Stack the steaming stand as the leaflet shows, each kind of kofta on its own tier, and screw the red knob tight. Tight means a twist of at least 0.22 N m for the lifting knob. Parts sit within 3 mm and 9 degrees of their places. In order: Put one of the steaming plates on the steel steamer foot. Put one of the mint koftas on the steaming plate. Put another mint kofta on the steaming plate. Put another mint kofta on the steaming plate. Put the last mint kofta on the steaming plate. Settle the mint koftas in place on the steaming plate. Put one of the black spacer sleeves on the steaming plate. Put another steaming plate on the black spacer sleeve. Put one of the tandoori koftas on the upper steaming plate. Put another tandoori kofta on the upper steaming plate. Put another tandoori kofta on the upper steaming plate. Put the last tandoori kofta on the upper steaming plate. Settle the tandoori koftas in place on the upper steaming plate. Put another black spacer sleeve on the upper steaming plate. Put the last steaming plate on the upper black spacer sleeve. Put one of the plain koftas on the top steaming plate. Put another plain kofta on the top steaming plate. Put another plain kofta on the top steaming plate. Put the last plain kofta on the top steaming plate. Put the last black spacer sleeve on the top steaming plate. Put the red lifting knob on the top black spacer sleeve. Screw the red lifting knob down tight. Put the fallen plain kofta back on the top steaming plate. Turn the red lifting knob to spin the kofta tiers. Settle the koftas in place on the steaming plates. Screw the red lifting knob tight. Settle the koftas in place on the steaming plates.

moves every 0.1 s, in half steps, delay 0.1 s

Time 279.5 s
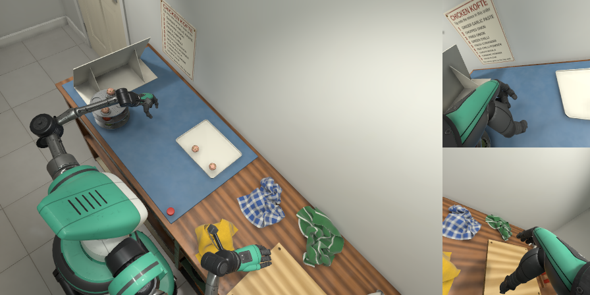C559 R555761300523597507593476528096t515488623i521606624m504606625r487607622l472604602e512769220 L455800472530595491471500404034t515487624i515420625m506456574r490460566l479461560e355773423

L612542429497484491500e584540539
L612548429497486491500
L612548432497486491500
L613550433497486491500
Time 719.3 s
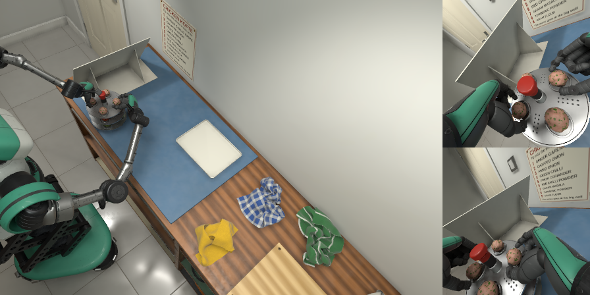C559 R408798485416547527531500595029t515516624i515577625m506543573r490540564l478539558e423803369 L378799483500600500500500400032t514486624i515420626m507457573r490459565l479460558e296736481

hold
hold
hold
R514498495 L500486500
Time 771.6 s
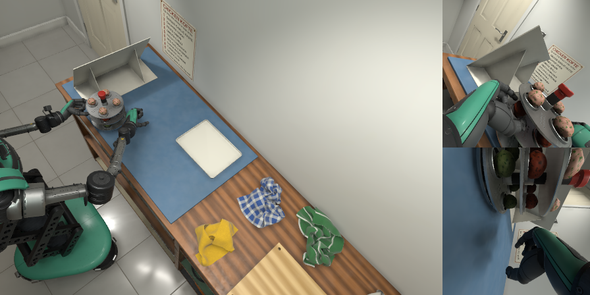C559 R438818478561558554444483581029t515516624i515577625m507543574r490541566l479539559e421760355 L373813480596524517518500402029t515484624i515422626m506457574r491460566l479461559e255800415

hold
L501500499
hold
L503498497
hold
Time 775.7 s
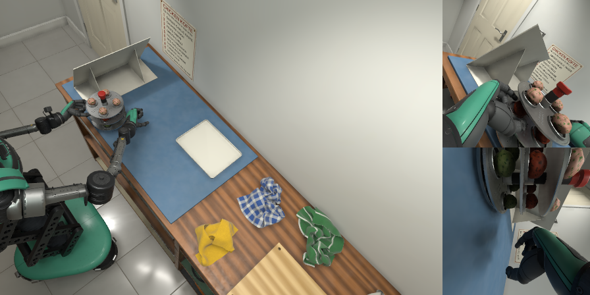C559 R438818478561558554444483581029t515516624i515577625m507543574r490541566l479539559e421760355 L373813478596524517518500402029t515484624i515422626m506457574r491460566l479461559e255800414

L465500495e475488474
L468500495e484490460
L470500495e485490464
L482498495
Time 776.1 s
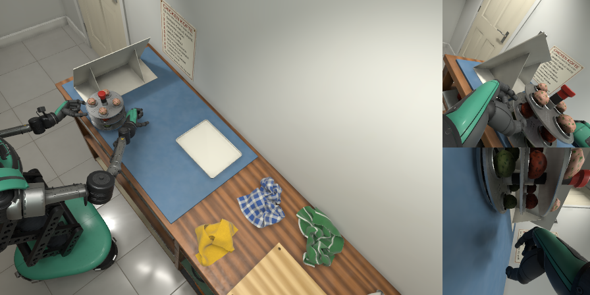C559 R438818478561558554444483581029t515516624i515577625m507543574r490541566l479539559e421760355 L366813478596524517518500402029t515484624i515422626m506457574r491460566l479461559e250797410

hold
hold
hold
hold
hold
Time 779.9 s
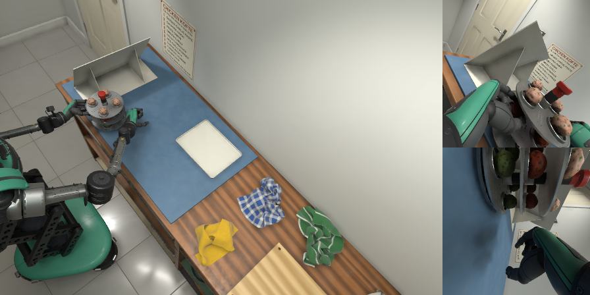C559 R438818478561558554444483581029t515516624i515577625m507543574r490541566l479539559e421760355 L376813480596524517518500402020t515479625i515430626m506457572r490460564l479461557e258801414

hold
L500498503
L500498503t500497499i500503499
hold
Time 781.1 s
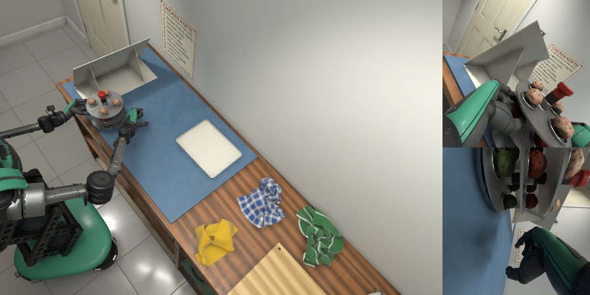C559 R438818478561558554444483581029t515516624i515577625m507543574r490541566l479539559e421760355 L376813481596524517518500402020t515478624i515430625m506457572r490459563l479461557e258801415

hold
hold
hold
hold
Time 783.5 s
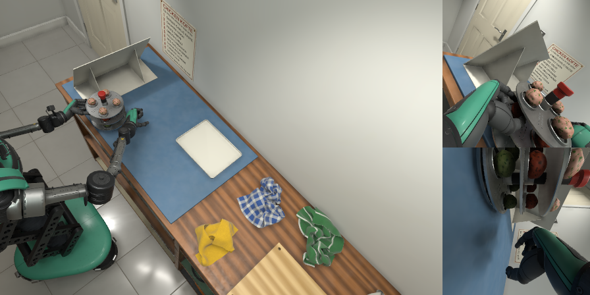C559 R438818478561558554444483581029t515516624i515577625m507543574r490541566l479539559e421760355 L376813481596524517518500402020t515478624i515430625m506457572r490459563l479461557e258801414

hold
hold
hold
L499500501
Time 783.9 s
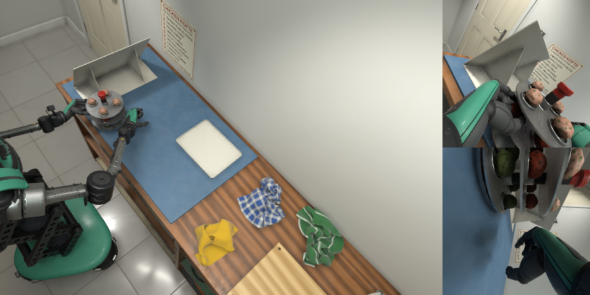C559 R438818478561558554444483581029t515516624i515577625m507543574r490541566l479539559e421760355 L376813481596524517518500402020t515478624i515430625m506457572r490459563l479461557e258801414

Lt499498500
Lt500499500i500501500
Lt500501500i500499500
Lt500501500i500498500
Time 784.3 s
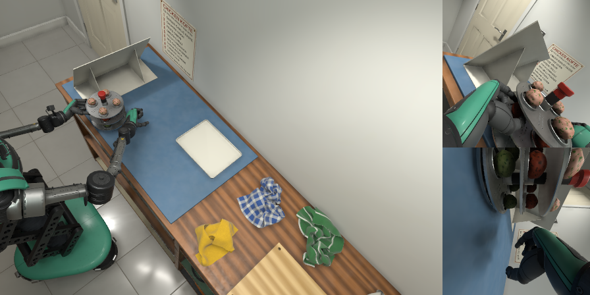C559 R438818478561558554444483581029t515516624i515577625m507543574r490541566l479539559e421760355 L376813481596524517518500402020t515478624i515430626m506457572r490459563l479461557e258801415

Lt500502500i500498500
Lt500503500i500497500
Lt500505500i500494500m500500501r500500501l500500501
Lt500503500i500495500m500500502r500500502
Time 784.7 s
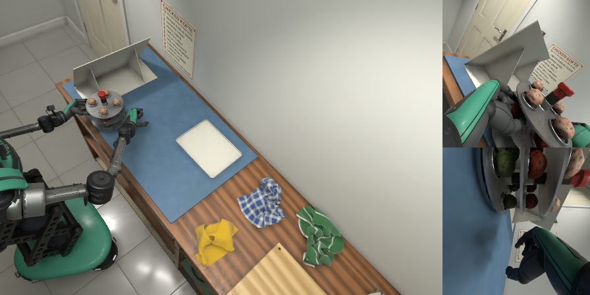C559 R438818478561558554444483581029t515516624i515577625m507543574r490541566l479539559e421760355 L376813481596524517518500402024t515481624i515427626m506457572r490459563l479461557e258801415

Ll500500502
hold
Lr500500501
Lm500500501
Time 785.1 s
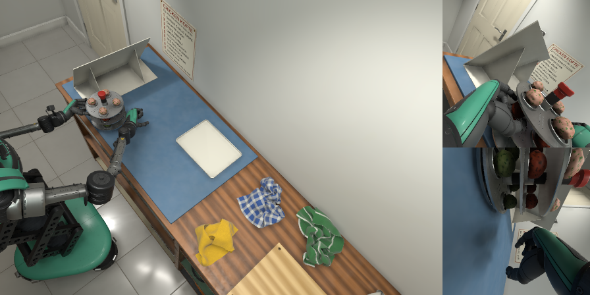C559 R438818478561558554444483581029t515516624i515577625m507543574r490541566l479539559e421760355 L376813481596524517518500402029t515483624i515422626m506457573r490459565l478461559e258801415

hold
hold
L489498497
L476498495
L463500494
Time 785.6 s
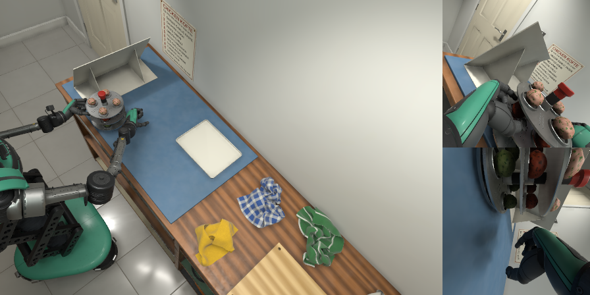C559 R439818478561558554444483581029t515516624i515577625m507543574r490541566l479539559e421760355 L375813480596524517518500402029t515483624i515422626m506457574r490459566l478461559e257801414

L459500495
L458498493500502503500
L459496492
L459496492500500506500
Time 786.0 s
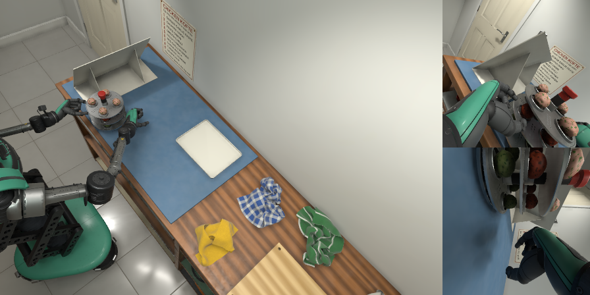C559 R438818478561558554444483581029t515516624i515577625m507543574r490541566l479539559e421760355 L366813479595525516517500401029t515483624i515422626m506457574r490459566l478461559e251798411

L459496492498500507500
L459496492497500508500e456470509
L459494492498500510500e456468512
L463494494498500510500e460468513
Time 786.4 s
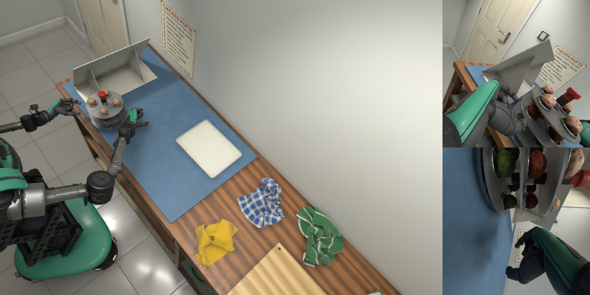C559 R438818478561558554444482581029t515516624i515577625m507543574r490541566l479539559e421760355 L358812478594530516517499401029t515483624i515422626m506457574r490459566l478461559e242793411

L470494495498500510500
L483496497498500507500
hold
hold
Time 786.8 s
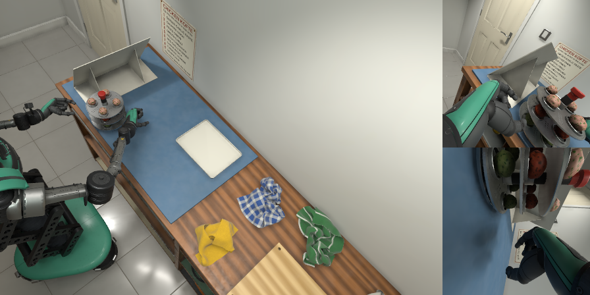C559 R438818478561558554444483581029t515516624i515577625m507543574r490541566l479539559e421760355 L353812477592536516517500401029t515483624i515422626m506457574r490459566l478461559e236787413

L500498500
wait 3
L500500500
Re497514494
Re495524491
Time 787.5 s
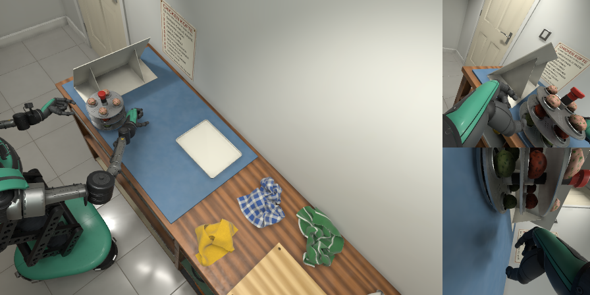C559 R438818478561558554444483581029t515516624i515577625m507543574r490541566l479539559e421760355 L353811477592536516517500401029t515483624i515422626m506457574r490459566l478461559e235787414

Re492528491
R500498500e492524491
Re490524493
Re489526491
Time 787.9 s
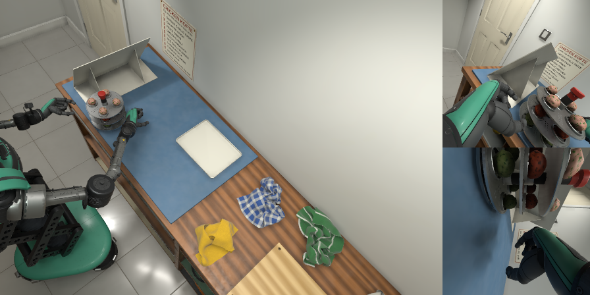C559 R438818478561559554444483581029t515516624i515577625m507543574r490541566l479539559e420764354 L353811477592536516517500401029t515483624i515422626m506457574r490459566l478461559e235787414

Re487526493
Re486528494
R499498501501498499500e483530494
Re482532495
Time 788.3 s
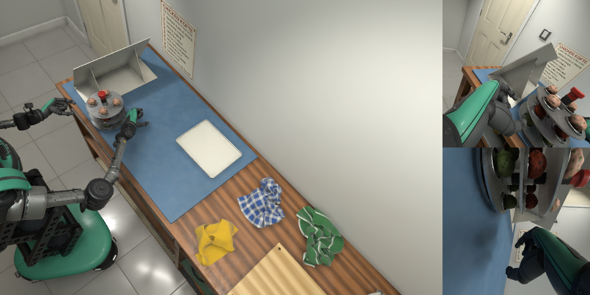C559 R439818478560559554445482581029t515516624i515577625m507543574r490541566l479539559e417769352 L353811477592536516517500401029t515483624i515422626m506457574r490459566l478461559e235787414

hold
R500500500
hold
hold
R510492490499504501500
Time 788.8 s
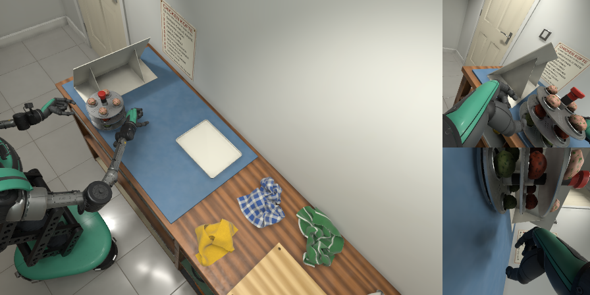C559 R438818478560558555444482581029t515516624i515577625m507543574r490541566l479539559e415773351 L353811477592536516517500401029t515483624i515422626m506457574r490459566l478461559e235787414

R520484478497510503500
R529476464493520507500
R529474453490528510500
R529470447488536514500
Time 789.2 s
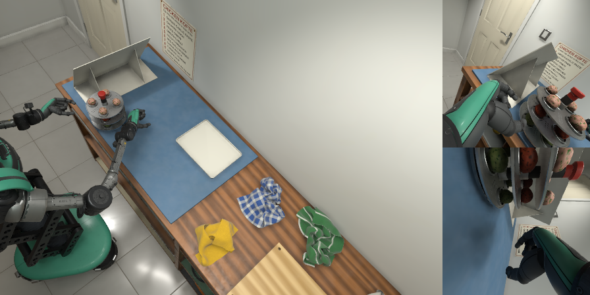C559 R443815473563562547452483586029t515516624i515577625m507543574r490541566l479539559e416774348 L353811477592536516517500401029t515483624i515422626m506457574r490459566l478461559e235787414

R528470443487538518500
R525470443488540520500
R525472443490538521500
R522474442490538524500
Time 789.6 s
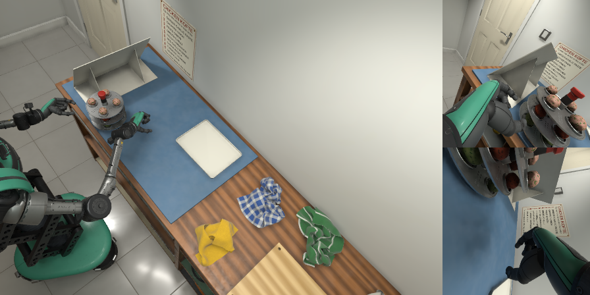C559 R448810460564573525478486597029t515516624i515577625m507543574r490541566l479539559e415777342 L353811477592536516517500401029t515483624i515422626m506457574r490459566l478461559e235787414

R522472440491538525500
R521472438494538528500
R523472437497536528500
R521472438498534530500
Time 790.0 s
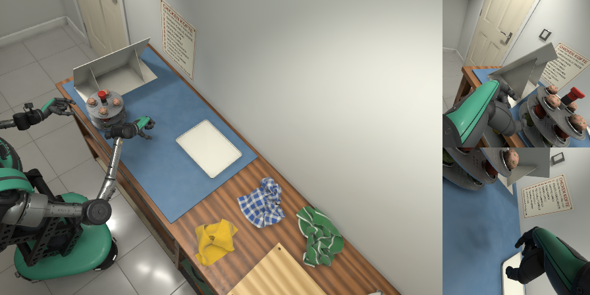C559 R452805448553585506505489599029t515516624i515577625m507543574r490541566l479539559e416777338 L353811477592536516517500401029t515483624i515422626m506457574r490459566l478461559e235787414

R521474435499534531500
R520472434502534531500
R521472430505534531500
R521472430506532533500
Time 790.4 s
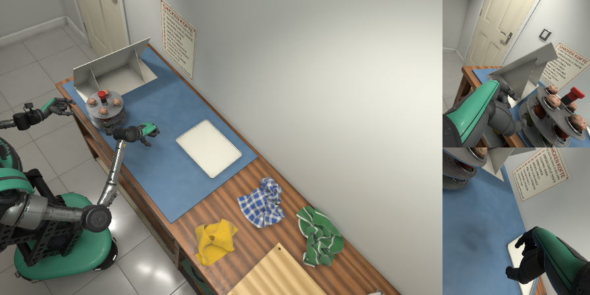C559 R456799434535594497530492595029t515516624i515577625m507543574r490541566l479539559e418776332 L353812477592536516517500401029t515483624i515422626m506457574r490459566l478461559e235787414

R520474428509532533500
R519474427512530533500
R519474424515530533500
R519472424516528534500
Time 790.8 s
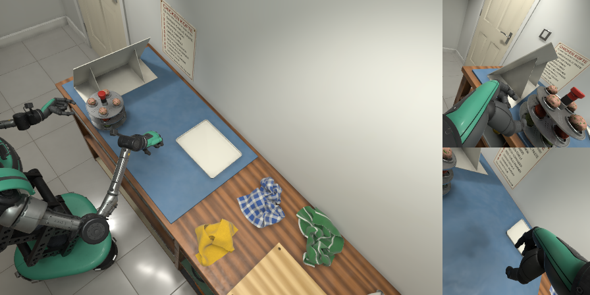C559 R459794419512599500551494586029t515516624i515577625m507543574r490541566l479539559e419775323 L353812477592536516517500401029t515483624i515422626m506457574r490459566l478461559e235787414

R517472423519528534500e489500439
R517472420521526533500
R516474418522526532500
R516474418526524530500
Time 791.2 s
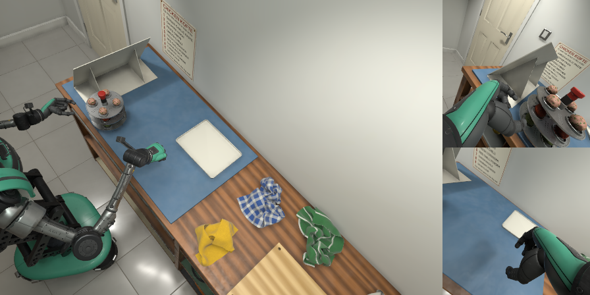C559 R461789404490599513567497574029t515516624i515577625m507543574r490541566l479539559e416774310 L353812477592536516517500401029t515483624i515422626m506457574r490459566l478461559e235787414

R513474418529524530500
R512474417529522530500
R512474417531520529500e453514445
R512476417532520528500e446528461
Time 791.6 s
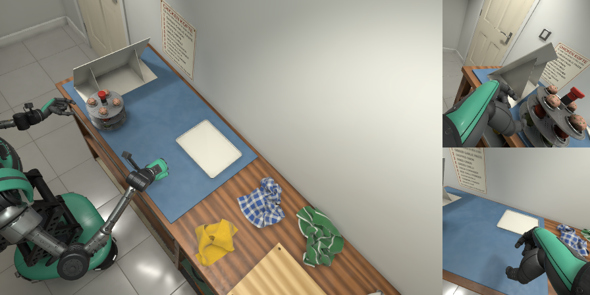C559 R463783388475590536579498561029t515516624i515577625m507543574r490541566l479539559e410774295 L353811477592536516517500401029t515483624i515422626m506457574r490459566l478461559e235787414

R510478415533518526500
R510478415536516526500
R509478414538516525500
R509478414539514523500
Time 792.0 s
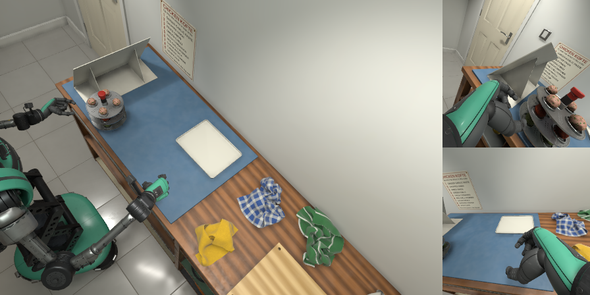C559 R465778372466573560587499550029t515516624i515577625m507543574r490541566l479539559e399780289 L353811477592536516517500401029t515483624i515422626m506457574r490459566l478461559e235787414

R507478415539512523500
R506480417541510522500
R505480418542510521500
R504482424541508519500
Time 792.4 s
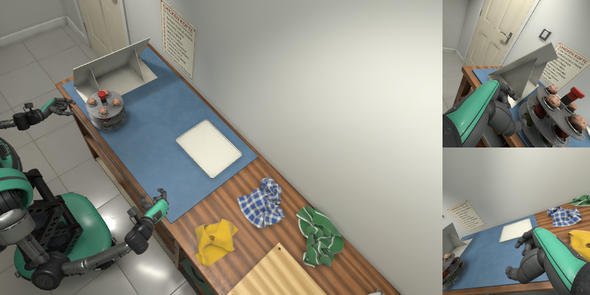C559 R466772355464548580591500542029t515516624i515577625m507543574r490541566l479539559e389787289 L353811477592536516517500401029t515483624i515422626m506457574r490459566l478461559e235787414

R504484432536506518500
R503488448529504513500
R502492465520502509500
R500496483510500504500
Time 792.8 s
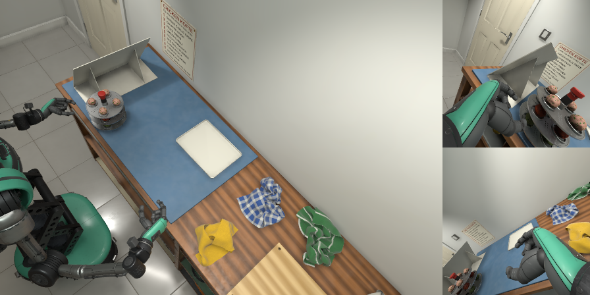C559 R467768342464524590593500537029t515516624i515577625m507543574r490541566l479539559e385791291 L353811477592536516517500401029t515483624i515422626m506457574r490459566l478461559e235787414

R500498494504500502500
hold
hold
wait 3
Re494484470
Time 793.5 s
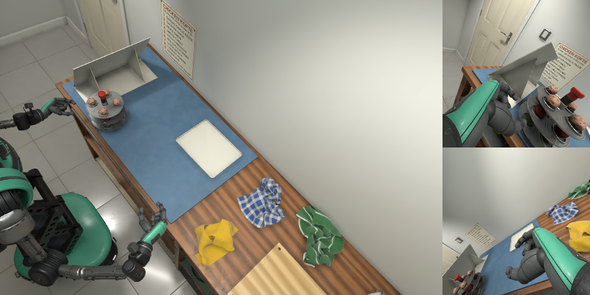C559 R467768341464521591593500537029t515516624i515577625m507543574r490541566l479539559e385792292 L353811477592536516517500401029t515483624i515422626m506457574r490459566l478461559e235787414

Re486466442
R500500500e485452429
Re487448435
Re490446440
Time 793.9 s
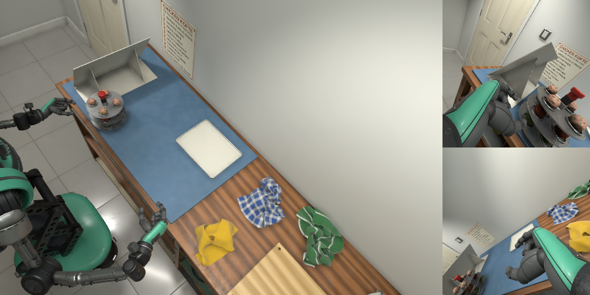C559 R467767341463521591593500537029t515516624i515577625m507543574r490541566l479539559e383786283 L353811477592536516517500401029t515483624i515422626m506457574r490459566l478461559e235787414

Re491444445
Re495440449
R499500501e498438455
Re501438460
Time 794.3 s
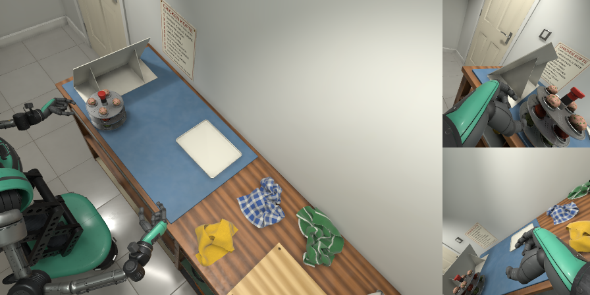C559 R467767341464521591593500537029t515516624i515577625m507543574r490541566l479539559e381775272 L353812477592536516517500401029t515483624i515422626m506457574r490459566l478461559e235787414

Re501452472
hold
R500500500
hold
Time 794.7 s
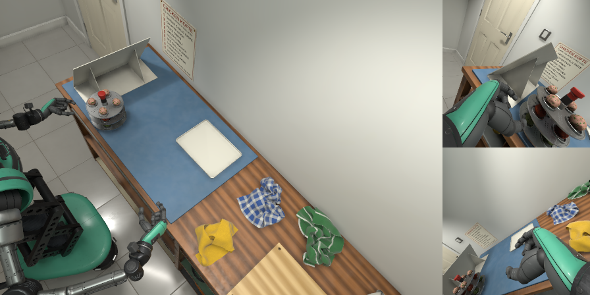C559 R467767341464521591593500537029t515516624i515577625m507543574r490541566l479539559e381765266 L353811477592536516517500401029t515483624i515422626m506457574r490459566l478461559e235787414

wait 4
L503500500 B500500501
B500500503
L504500499500502500500 B500500504
L507500499 B500499505
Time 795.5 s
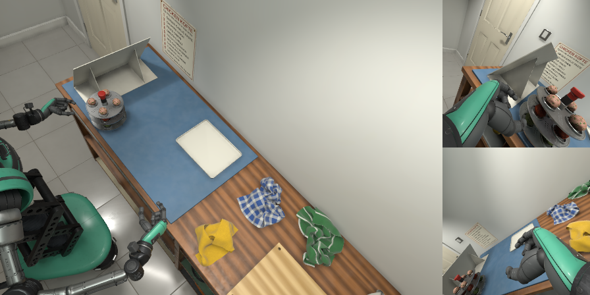C559 R467767342463521591593500537029t515516624i515577625m507543574r490541566l479539559e382765266 L353811477592536516517500402029t515483624i515422626m506457574r490459566l478461559e236787413

L509500497500502500500 B500499505
L509500497500502500500 B500499506
L509500497500504500500 B500499507
L510500499500504500500 B500499509
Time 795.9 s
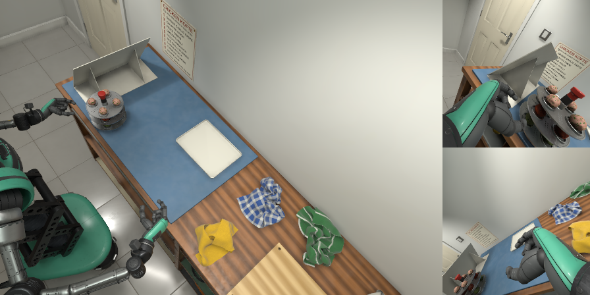C559 R468768344462521590592500539029t515516624i515577625m507543574r490541566l479539559e383765267 L353812476592536516517500402029t515483624i515422626m506457574r490459566l478461559e236788413

L513498499500504500500 B501499510
L514498497500504500500 B501499510
L516500496500504500500 B500499511
L517500495500506500500 B500499512
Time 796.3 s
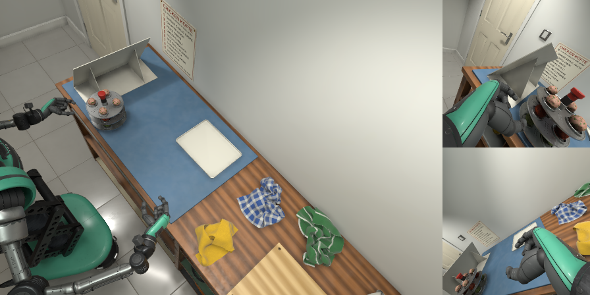C559 R469767347460521589591500541029t515516624i515577625m507543574r490541566l479539559e386765268 L353811477592536516517500401029t515483624i515422626m506457574r490459566l478461559e236788413

L516498496500506500500 B500498513
L517498498500506500500 B501498514
L521500496500506500500 B500498515
L523500495500506500500 B501498516
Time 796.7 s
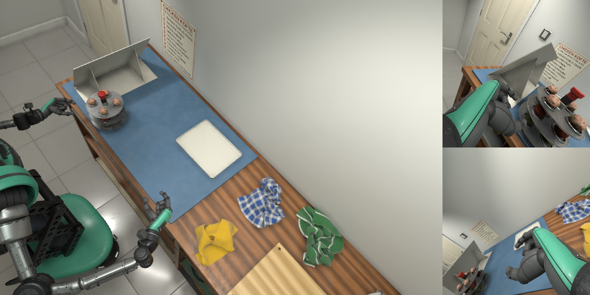C559 R470767352457521588590500544029t515516624i515577625m507543574r490541566l479539559e390765270 L353811477592535516517500401029t515483624i515422626m506457574r490459566l478461559e236789412

L521500496500506500500 B500498516
L521498493500506500500e505500526 B501498517
L523500495500508500500e505500528 B500498518
L523500495500508500500 B501498519
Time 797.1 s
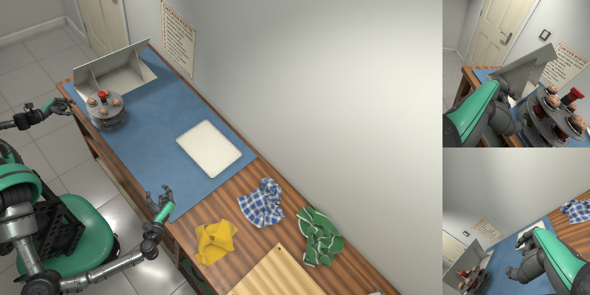C559 R471768359453521586587500548029t515516624i515577625m507543574r490541566l479539559e395765273 L353812477592535516517500401029t515483624i515422626m506457574r490459566l478461559e236790412

L526502495500508500500 B500498520
L527498493500508500500 B501497520
L528498492500510500500 B500497521
L528498492500510500500 B501497521
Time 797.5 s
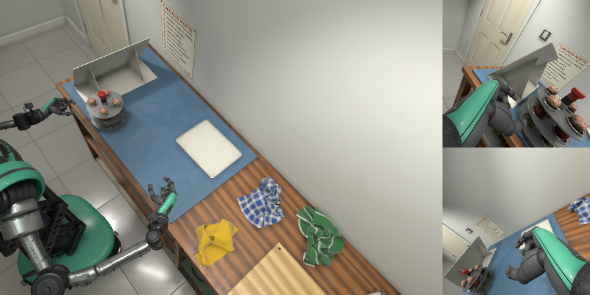C559 R472767367448521583585500553029t515516624i515577625m507543574r490541566l479539559e401765277 L353812477592535516517500401029t515483624i515422626m506457574r490459566l478461559e236791411

L530500494500508500500 B501498522
L528500495501508501500 B501498523
L530500494499510501500 B500497524
L530500494499510501500 B500497524
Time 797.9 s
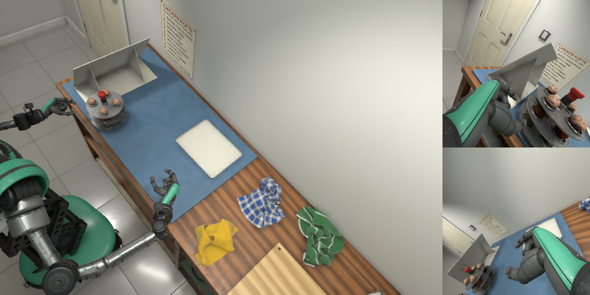C559 R473768376443521580581500558029t515516624i515577625m507543574r490541566l479539559e407765282 L353812477592535516517500402029t515483624i515422626m506457574r490459566l478461559e237792409

L531498489500510500500 B501497524
L533498491500510500500e511502529 B501497524
L533500494500510500500e509500530 B501497525
L534500495500510500500 B501497525
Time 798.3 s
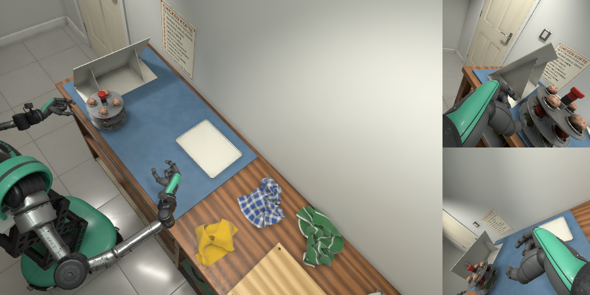C559 R472767385438521575577500564029t515516624i515577625m507543574r490541566l479539559e414765287 L353811476592536516517500401029t515483624i515422626m506457574r490459566l478461559e237793408

L533498494500512500500 B501497526
L533498491500512500500 B501497526
L534498489500510500500 B500497527
L534500492500510500500 B501496527
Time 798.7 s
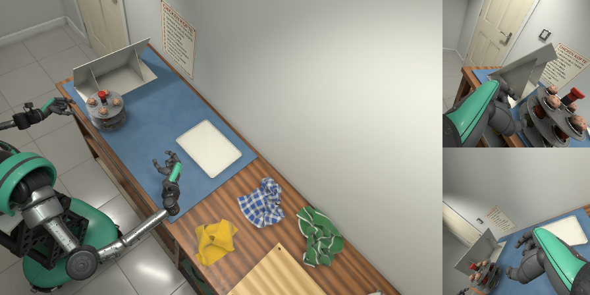C559 R472768396432521571572500569029t515516624i515577625m507543574r490541566l479539559e420765294 L353811477592536516517500401029t515483624i515422626m506457574r490459566l478461559e238793407

L536500491500512500500 B501497527
L536500491500512500500 B501497527
L535500494500510500500 B500497527
L534498492500510500500 B501496527
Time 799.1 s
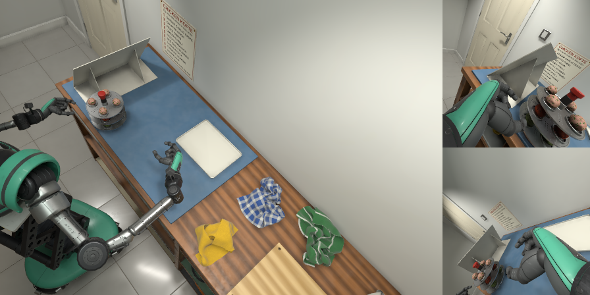C559 R470768406427521565567500574029t515516624i515577625m507543574r490541566l479539559e426765301 L353812477592535516517500401029t515483624i515422626m506457574r490459566l478461559e239794404

L537498489500512500500 B501497527
L536500491500512500500e511496531 B501497528
L536500491500512500500 B501497528
L534498492500510500500 B501496527
